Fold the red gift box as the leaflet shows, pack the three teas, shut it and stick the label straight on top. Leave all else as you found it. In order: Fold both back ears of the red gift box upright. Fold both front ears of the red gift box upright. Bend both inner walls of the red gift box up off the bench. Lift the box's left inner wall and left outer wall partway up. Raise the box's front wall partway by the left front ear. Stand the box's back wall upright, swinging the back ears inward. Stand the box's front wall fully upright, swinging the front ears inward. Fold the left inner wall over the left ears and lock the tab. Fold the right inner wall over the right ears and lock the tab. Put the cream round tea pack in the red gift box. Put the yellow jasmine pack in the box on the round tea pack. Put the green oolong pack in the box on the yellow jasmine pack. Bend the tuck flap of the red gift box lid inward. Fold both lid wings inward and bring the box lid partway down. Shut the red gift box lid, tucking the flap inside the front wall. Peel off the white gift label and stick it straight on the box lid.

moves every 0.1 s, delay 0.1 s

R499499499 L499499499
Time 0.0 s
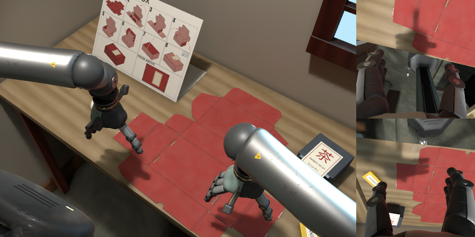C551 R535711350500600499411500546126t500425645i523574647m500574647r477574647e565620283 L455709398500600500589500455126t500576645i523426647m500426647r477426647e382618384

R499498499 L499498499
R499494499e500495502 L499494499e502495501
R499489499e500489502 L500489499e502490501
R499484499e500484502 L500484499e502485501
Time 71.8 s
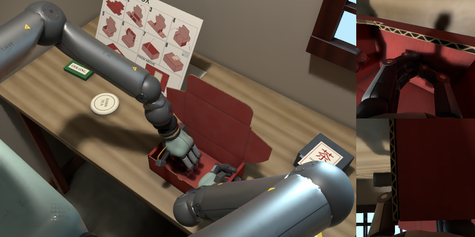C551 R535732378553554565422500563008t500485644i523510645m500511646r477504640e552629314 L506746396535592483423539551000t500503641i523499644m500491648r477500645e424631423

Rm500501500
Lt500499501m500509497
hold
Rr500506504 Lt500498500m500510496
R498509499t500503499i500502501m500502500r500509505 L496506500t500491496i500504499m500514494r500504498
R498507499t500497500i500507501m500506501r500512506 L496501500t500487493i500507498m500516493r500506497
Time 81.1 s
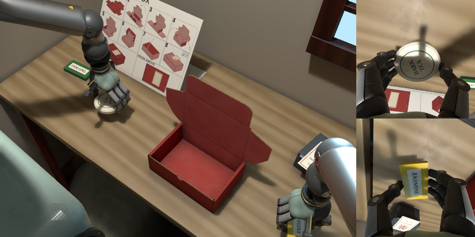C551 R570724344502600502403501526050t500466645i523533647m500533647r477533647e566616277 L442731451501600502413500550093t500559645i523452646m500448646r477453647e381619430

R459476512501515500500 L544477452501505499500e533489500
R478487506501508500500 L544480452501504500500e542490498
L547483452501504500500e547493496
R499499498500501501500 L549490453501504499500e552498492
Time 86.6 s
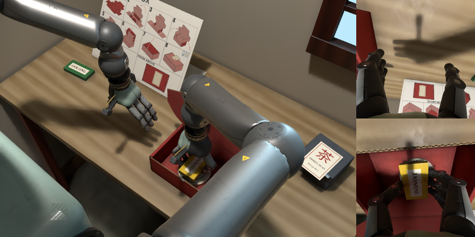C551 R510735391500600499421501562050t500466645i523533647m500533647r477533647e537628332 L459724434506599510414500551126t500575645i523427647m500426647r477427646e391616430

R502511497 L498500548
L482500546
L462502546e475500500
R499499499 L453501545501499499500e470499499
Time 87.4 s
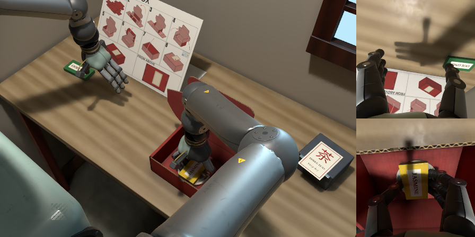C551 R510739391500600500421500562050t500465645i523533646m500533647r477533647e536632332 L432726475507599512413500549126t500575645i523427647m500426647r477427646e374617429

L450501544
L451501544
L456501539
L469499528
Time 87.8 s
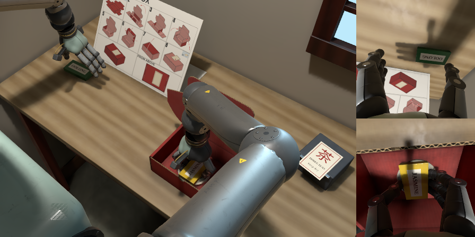C551 R510739391500600500421500562050t500465645i523533646m500533647r477533647e536632332 L410727495507599512413500549126t500575645i523427647m500426647r477427646e370619428

Rt500506499i500497500m500497500r500497500 L481499517501500500500
Rt500501500i500500501m500499500r500500501 L492498506
Rt500499500i500501500m500501500r500501500
hold
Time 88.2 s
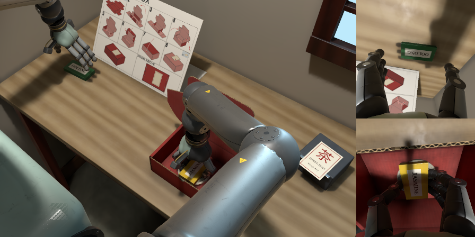C551 R510739391500600500421500561052t500464645i523534647m500534647r477534647e537632332 L403727502507599512413500549126t500575645i523427647m500426647r477427646e372621429

Rt500499500i500501500m500501500r500501500
Rt500499500i500501500m500501500r500501500 L501499498
Rt500495500i500506500m500505500r500505500
Rt500493500i500508500m500506500r500508500
Rt500494500i500509500r500508499
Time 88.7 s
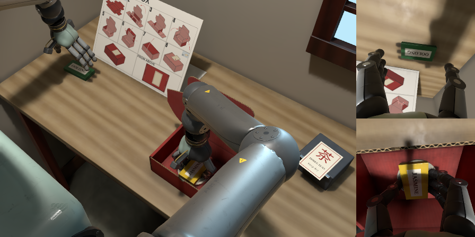C551 R510739391500600500421500561058t500461645i523537647m500537647r477537647e536632332 L403727502507599512413500549126t500575645i523427647m500426647r477427646e372621429

Rt500497500i500507499
Ri500502500r500501500
Ri500499500r500499500
Ri500497500r500498500
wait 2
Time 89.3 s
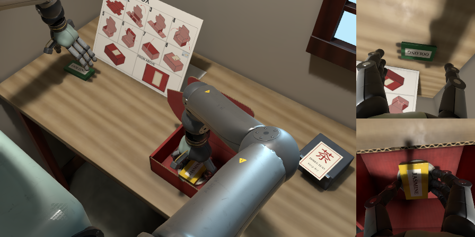C551 R510739391500600500421500562065t500458645i523542647m500540647r477542647e536632332 L403727502507599512413500549126t500575645i523427647m500426647r477427646e372621429

hold
hold
R501500497 L500498497
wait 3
L499511503500502500500
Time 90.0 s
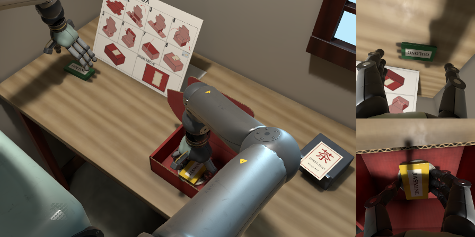C551 R510739391500600500421500562066t500458645i523541646m500541647r477541646e537632331 L403727501507599512413500549126t500575645i523427647m500426647r477427646e372621429

L498524508500503500500
L498532508500503501500
L499533505
L500527501
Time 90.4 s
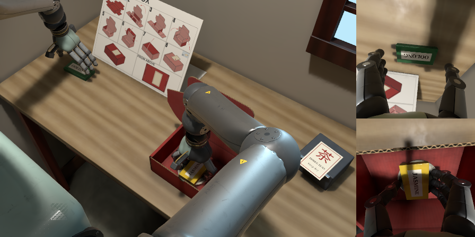C551 R510740391500600500421500562066t500458645i523541646m500541647r477541646e537632331 L402736504507599511415500552126t500575645i523427647m500426647r477427646e379629429

L499517498
L499507498
L500501498
hold
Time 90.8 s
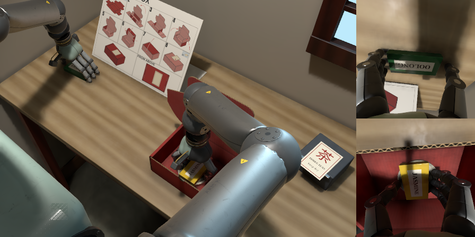C551 R510740391500600500421500561066t500458645i523541646m500541647r477541646e537632331 L402745505507599511415500552126t500575645i523427647m500426647r477427646e385636429

Lt500498500i500502500m500502500r500502500
L500498497t500494500i500506500m500505500r500506500
Lt500491500i500509500m500508500r500509500
Lt500490500i500510500m500510500r500510500
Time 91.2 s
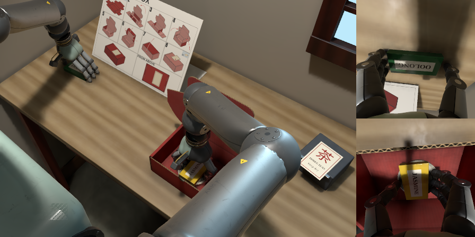C551 R510740391500600500421500561066t500458645i523541646m500541647r477541646e537632331 L402745505507599512415500552124t500571645i523430647m500430647r477431647e385636429

Lt500490500i500511500m500510499r500511500
Lt500492500i500512500m500510499r500511500
Lt500496500i500512500m500510499r500501500
Lt500501502i500500501m500500501r500501501
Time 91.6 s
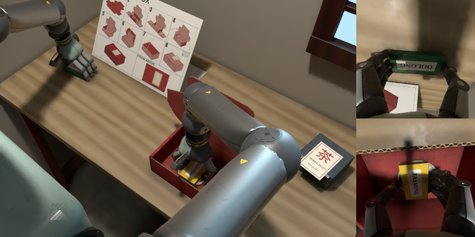C551 R510740391500600500421500562066t500458645i523541646m500541647r477541646e537632331 L402745505507599511415500552106t500564645i523440646m500441646r477441646e385636429

Lt500494503i500499501m500499501r500502501
Lt500489503i500500501m500501501r500505501
Li500502501m500504501
Lt500488501i500506501m500508501r500508501
Li500507501r500509501
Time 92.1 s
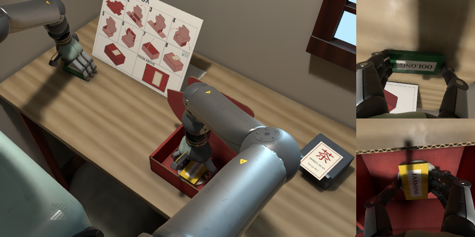C551 R510740391500600500421500561066t500458645i523541646m500541647r477541646e537632332 L402745505507599511415500552105t500563646i523440647m500440647r477440647e385636429

hold
hold
R500484498501500499500 L502492496
R500468497502500498500t500502500i500498500m500498500r500498500 L506485493
R503452494504500498500t500505500i500495500m500495500r500495500 L518476481
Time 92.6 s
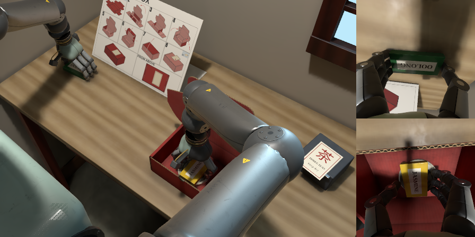C551 R511735391501600501421500562066t500458645i523541646m500541647r477541646e538631331 L403743505507599511415500552105t500563646i523441647m500441647r477441647e384635429

R508445487506500500500t500509500i500491500m500491500r500491500 L530471469
R522453476508500506500t500511500i500489500m500489500r500489500e538468456 L539476461
R536466466510499512500t500512500i500488500m500488500r500488500 L544487457
R544473461512499515500t500512500i500488500m500488500r500488500 L546493457
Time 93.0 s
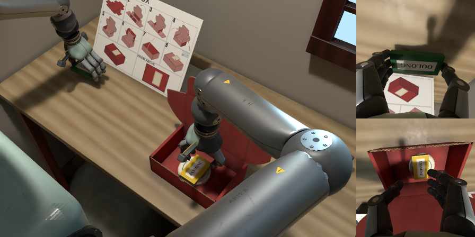C551 R517715384497599512421490561048t500466645i523532646m500532647r477532647e549618319 L416734492507599512415500552105t500563646i523441647m500441647r477441647e374625429

R546476459512499516500t500503500i500499500m500499500r500499500 L546495457e510496502
R545476458512499516500t500506498i500497499m500497499r500497499e522502410 L546496456e516497502
R547474456513499517500t500502500i500498500m500498500r500498500e512502411 L547496454e521499503
R541477460512499515500i500499500m500499500r500499500e502503428 L548495454e528500504
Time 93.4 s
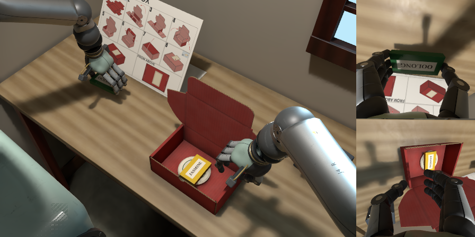C551 R536704367473592529426461555034t500474645i523525646m500525646r477526646e566616280 L438732473507599512415499552105t500563646i523441647m500441647r477441647e376623430

R534482469509500512500t500504499i500499500m500498500r500498500 L549496453e533502503
R520490482505500507500t500501500i500499500r500499500 L547496454e532501501
R508496493502500503500i500501500m500499500r500500501 L541495454e531501500
Rt500504500i500498500m500498500r500498500 L523491453499501500500e517498500
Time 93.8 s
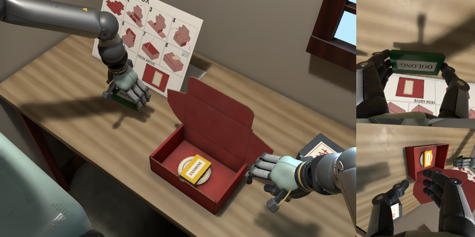C551 R548697356460583540433444549030t500476644i523524646m500523646r477524646e566617256 L459731453507599512415500552105t500563646i523441647m500441647r477441647e388623430

Rt500501500i500499500r500499500 L498485451e496493501
Ri500500501m500499500 L493481450498502500500
Rt500504499i500498500m500497499r500496499 L508480450497504501500
Rt500500501i500499500m500499500r500498500 L527483451497505502500
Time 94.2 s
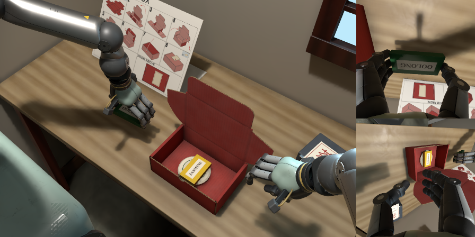C551 R548697356460583539433444549027t500477644i523523647m500522646r477523647e565618255 L462724432507599510416501554105t500563646i523441647m500441647r477441647e389620431

Rt500501500r500499500 L541487453498505502500
Rt500498500i500499500 L549492456498504502500
Rt500499500 L553495459e563500484
Ri500499500 L553497461499502501500e563500480
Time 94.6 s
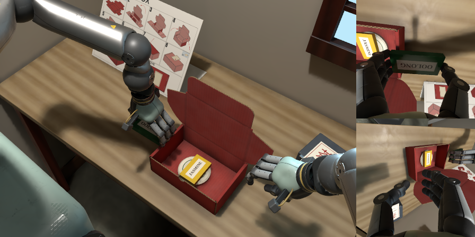C551 R549697356460583539433444549025t500478645i523522646m500521646r477521646e565618255 L481720412505600507420500559105t500563646i523441647m500441647r477441647e409619428

L553499461499502501500e562504474
L549507465500501499500e554510473
L544517471503501497500e544513472
L528527481504501497500
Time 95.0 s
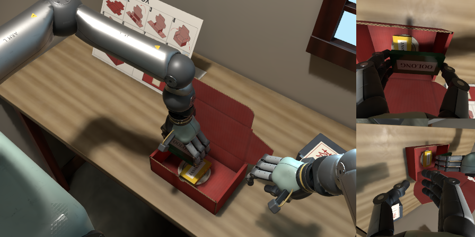C551 R549697356460583539433444549026t500478645i523521646m500521646r477521646e565618255 L504722396505600507421500561105t500563646i523441647m500441647r477441647e435621418

L514532490503501497500
L503529498502500497500
L499519501i500504501
L498509501t500495501i500502500m500503500r500504500
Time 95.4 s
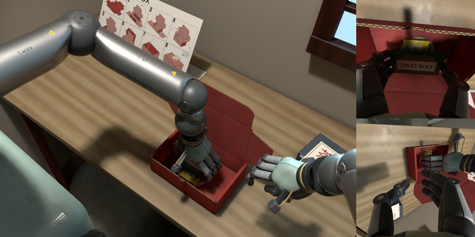C551 R548697356460583539433444549026t500478645i523521646m500521646r477521646e566617255 L511734392508599511421500561105t500563646i523441647m500441647r477441647e444629411

L498503500t500501500i500501500m500499500r500499500
Li500499500
L499499500m500499500r500499500
Lt500501500i500499500m500499500r500499500
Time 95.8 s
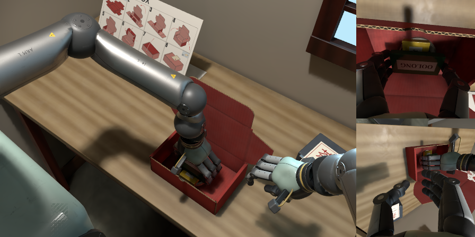C551 R548697356460583539433444549026t500478645i523521646m500521646r477521646e566617255 L511736392508599511421500561108t500565645i523440647m500440647r477440647e443631411

Li500498500m500498500r500498500
Lt500505500i500494500m500494500r500494500
Lt500506500i500492500m500493500r500493500
Lt500504500i500494500r500494500
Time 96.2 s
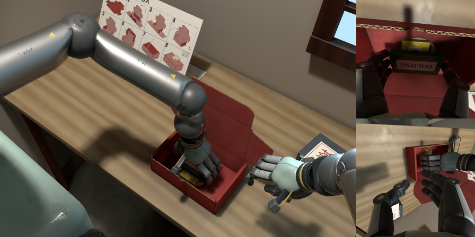C551 R548697356460583539433444549026t500478645i523521646m500521646r477521646e565617255 L511736392509599511421500561115t500568645i523436647m500436647r477436647e443631411

Lt500501500
Lm500499500
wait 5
R497499501 L497500501
hold
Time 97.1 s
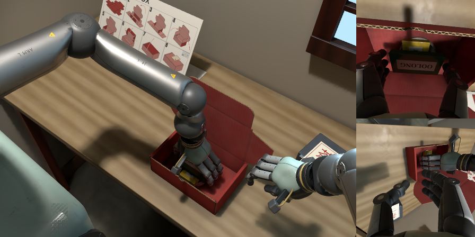C551 R548697356460583539433444549026t500478645i523521646m500521646r477521646e566617255 L511736392509599511421500561122t500571645i523431647m500431647r477431647e443630411

L498499501
hold
hold
R498497502 L499491499500500501500
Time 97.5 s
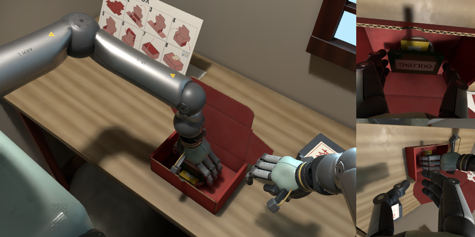C551 R548697356460583539433444549026t500478645i523521646m500521646r477521646e566617255 L510736392509599511421500561122t500571645i523431647m500431647r477431647e443630411

R497494504502500502500 L498482499499500501500t500498500i500502500m500502500r500502500
R495490507506499509500 L496470500497500502500t500495500i500505500m500505500r500505500
R494488509511499515500 L492461501495500502500t500491500i500509500m500508500r500508500
R494485512513499519500 L485458505492501496500t500490500i500510500m500510500r500510500e472478523
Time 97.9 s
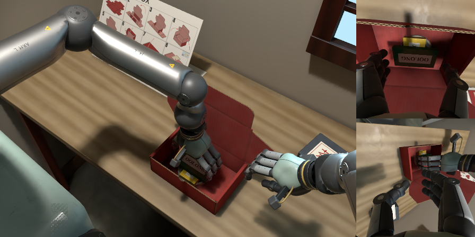C551 R547694359452576544438435545026t500478645i523521646m500521646r477521646e566618255 L510726392506599508421500561115t500568645i523435647m500435647r477435647e442627412

R494484513513499519500 L475463511489501490500t500491500i500511500m500511500r500511500
R494485513511500519500 L466467516487501485500t500493500i500511500m500511500r500511500
R495488513507501519500 L461469519485501482500t500494500i500511500m500512500r500511500
R498492511498503518500 L461471519485501481500t500494499i500512500m500512500r500512500
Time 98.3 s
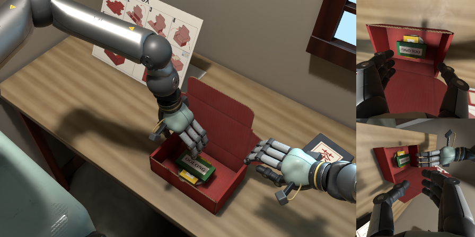C551 R545688365434551555460414532026t500478645i523521646m500521646r477521646e565625253 L499711397523597492424523561092t500558646i523448647m500448647r477448647e420620425

R502494509491505518500e503505519 L465472520484501481500t500493499i500512500m500512500r500512500
R504495507488506518500 L471473522482502480500t500492499i500512500m500512500r500512500
R505497506487506518500 L476474525480502478500t500491500i500512500m500512500r500512500
R504498507486506519500 L479475528479502476500t500490500i500512500m500512500r500512500
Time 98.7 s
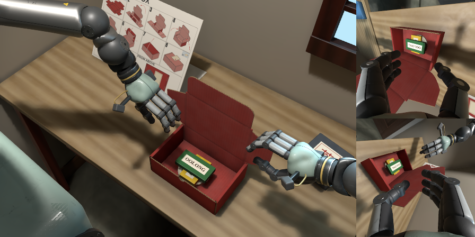C551 R546685369425539554488412546026t500478645i523521646m500521646r477521646e566628259 L486698406550581468437559551071t500550645i523462647m500462647r477461647e380623430

R504497507487506518500 L482476528479501477500t500490500i500512500m500512500r500512500
R504497507487506518500 L487481525478498484500t500490500i500512500m500512500r500512500
R505497507487506518500 L493485521475496492500t500490500i500505500m500505500r500505500
R505497507487506518500 L501490515473494501500t500489500i500505500m500505500r500505500
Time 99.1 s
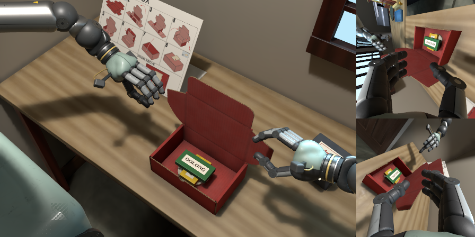C551 R548684372421529554516424563026t500478645i523521646m500521646r477521646e565633265 L479688418569550448457586526047t500540645i523475647m500475647r477475647e359628425

R505498506487506518500 L507495510472493508500t500488500i500503500r500503500e517509505
R504497506487506519500 L509496508472492511500t500488500
R504497505487506518500 L508496508472492512500t500497499i500503499m500503499r500503499
R503497506488506518500 L507496508472492512500t500490497i500506498m500506498r500507498
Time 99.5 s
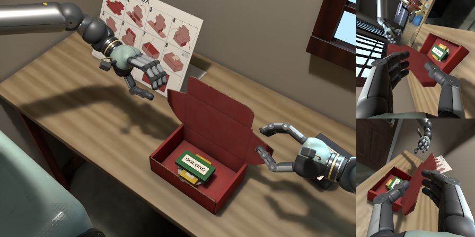C551 R550683376419518556540446574026t500478645i523521646m500521646r477521646e564638270 L482686423571534439447583484031t500528645i523479647m500479647r477478647e363633426

R503496506487506518500 L507496508472492511500t500498500i500501500m500501500r500501500
R503497506487506518500 L507496508472492511500t500499500
R503497506487506518500 L508496507472493512500t500492499i500503500m500503500r500502500
R502497507487506518500 L508496507472493512500t500500501i500498501m500498501r500498501
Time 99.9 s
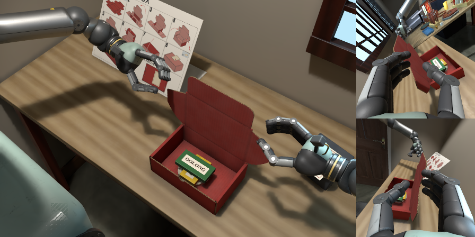C551 R552682379421508561558475578026t500478645i523521646m500521646r477521646e562645272 L485684427574519436439558446026t500524644i523481646m500481646r477481646e368640425

R500496509488506518500 L508496508472492511500t500499500i500499500m500499500r500499500
R496497512491504513500 L507496507472492511500t500502501i500497500m500497500r500497500
R491497514495503508500 L508496506473492511500i500498500m500498500
R487497516 L514496502477493509500r500499500
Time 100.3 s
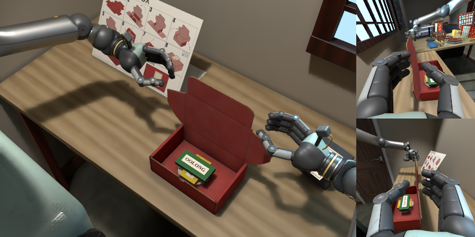C551 R552680384425501566566502575026t500478645i523521646m500521646r477521646e560652273 L489682430579506440440518422025t500523644i523480646m500480646r477480646e371649423

R484498516499500501500 L519496497483495507500
R484498514500500500500 L523496490491497504500
R485499511e497505505 L525497486497499501500e516506500
R486499509e498504504 L522498484
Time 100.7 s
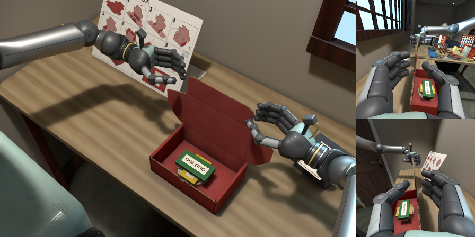C551 R546680391425500567567504575026t500478645i523521646m500521646r477521646e558656277 L498681428583500444444496417026t500523645i523479646m500479646r477479646e374657421

R488498507 L518498485
R491499505 L512499489
R494499503 L507499492
L503500496
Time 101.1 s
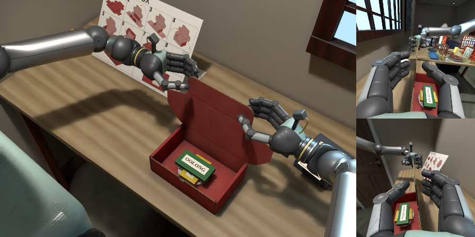C551 R542680394425500567567504574026t500478645i523521646m500521646r477521646e557658277 L506681423583500444444496417026t500523645i523479646m500479646r477479646e379659421

hold
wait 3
L499499498
R499500498
hold
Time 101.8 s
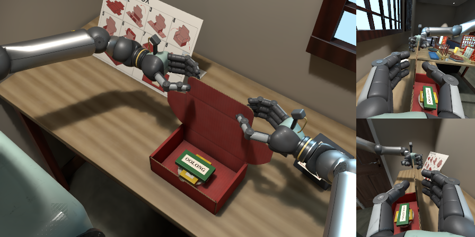C551 R541680394426500567567504574026t500478645i523521646m500521646r477521646e557658277 L507681423583500444444496417026t500523645i523479646m500479646r477479646e379659420

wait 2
Rt500503500i500497500m500497500r500497500 Lt500497500i500503500m500503500r500503500
Rt500504500i500495500m500496500r500496500 Lt500495500i500505500m500505500r500505500
Rt500504500m500495500r500495500
Rt500504500i500495500m500495500r500495500 Lt500495500i500505500m500505500r500505500
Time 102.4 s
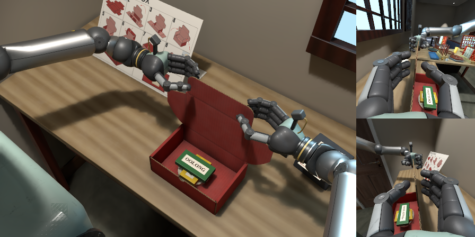C551 R541680394426500567567504574021t500480645i523518646m500518646r477519646e557658277 L506681423583500444444496417021t500520645i523482646m500482647r477482646e379659420

Rt500504500i500495500m500495500r500495500 Lt500495500i500505500m500505500r500505500
Rt500504500i500495500m500495500r500495500 Lt500495500i500505500m500505500r500505500
Rt500504500i500495500m500495500r500495500 Lt500495500i500505500m500505500r500505500
Rt500504500i500495500m500495500r500495500 Lt500495500i500505500m500505500r500505500
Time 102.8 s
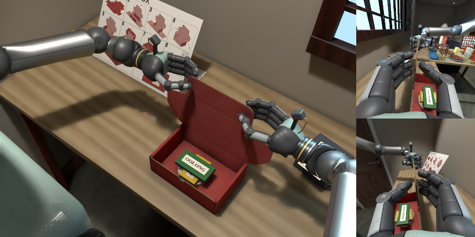C551 R541680394426500567567504574011t500484645i523513647m500513646r477513646e557658277 L506681423583500444444496417010t500515645i523487647m500487647r477487646e379659420

Rt500504500i500495500m500495500r500495500 Lt500495500i500505500m500505500r500505500
Rt500504500i500495500m500495500r500495500 Lt500495500i500505500m500505500r500505500
Rt500504500i500495500m500495500r500495500 Lt500495500i500505500m500505500r500505500
Rt500504500i500496500m500496500r500498500 Lt500496498i500502499m500502499r500502499
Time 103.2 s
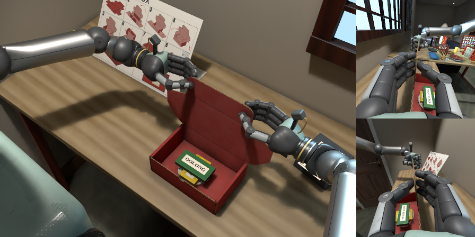C551 R541680394426500567567504574002t500488645i523508647m500508647r477508647e557658277 L506681423583500444444496417001t500511645i523493647m500492647r477492647e379659420

Rt500503499i500498499m500498499r500498499 Lt500487493i500506497m500506497r500506497
Rt500512494i500494497m500494497r500493497 L500499498t500479487i500510494m500510494r500510494
Rt500520488i500490494m500489494r500488494 Lt500477486i500511494m500512494r500512494
Rt500523487i500488494m500487494r500487494 Li500512494m500512494
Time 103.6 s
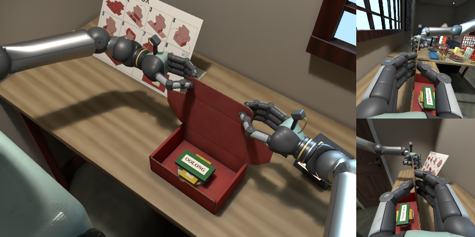C551 R541680394426500567567504574000t500490644i523506646m500506647r477507647e557658277 L507681422583500444444496417000t500509644i523494646m500494646r477494646e379659420

R497500496503500497500m500487494r500487494 L497500497504500498500t500478488
R494502491509500492500 L493502492510500493500
R491504487517500485500 L490504488519500487500i500512495
R489505484525500477500 L488506485528500481500
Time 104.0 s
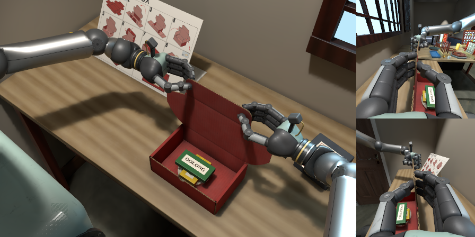C551 R539680392425500567566491574000t500491644i523505646m500506646r477506646e557659275 L505681420583500444444509417000t500509644i523494646m500494646r477494646e378659420

R488509483532500470500 L487510484536499476500
R488513484536500466500 L488513485541499472500
R489517485538500464500 L489517486543500471500e490493501
R491520486539500464500 L491520488544500471500e494492502
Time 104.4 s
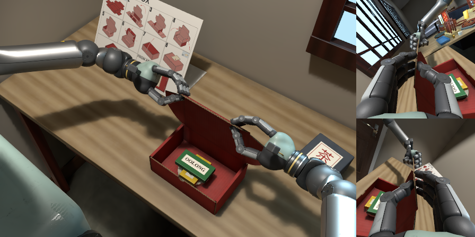C551 R534683386425500567548431554000t500491644i523506646m500506646r477506647e557658266 L499685413583499444460569440000t500509644i523494646m500494646r477494646e370658419

R493522489539500464500 L493521491545499470500e498495502
R495522492539500464500 L495521493545499469500r500513494e502497502
R498522495538500465500r500485493 L498520497543499470500
R501521498536501467500 L501518501540499473500
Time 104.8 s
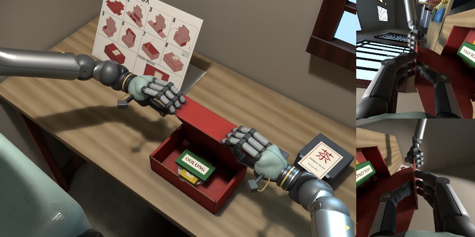C551 R531692382425499566501400500000t500491644i523505646m500506646r477507647e558657263 L497694410583500444500600499000t500509644i523494645m500494646r477493646e369655420

R503518501531501471500 L503515503535499476500
R504515502526501475500 L503512503529499480500
R503507501t500511495i500494498m500493497r500493497 L502504502515499490500t500488494i500505498m500506497r500507497
R501497499495501503500t500501500i500499500m500499500r500499500 L500493499496499503500t500499500i500501500m500500501r500500501
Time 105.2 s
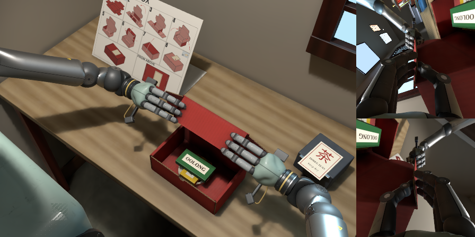C551 R532698383425499566465416459000t500491644i523505646m500506646r477507647e558656266 L498700411583500444530585544000t500509644i523495645m500494646r477493646e373656421

R499489497481500516500t500499500i500501500m500501500r500501500 L499485498480499514500t500501500i500499500m500499500r500499500
R498485496472500524500r500501500 L498482497470500521500m500499500
R499483499468500528500t500500499i500500499m500501499r500501499e500499496 L499482498465500524500t500500499i500499500m500499500r500498500
R500483501467500530500t500499499i500500499r500502499e500500498 L500482500464500525500i500499500m500498500r500498500e497500500
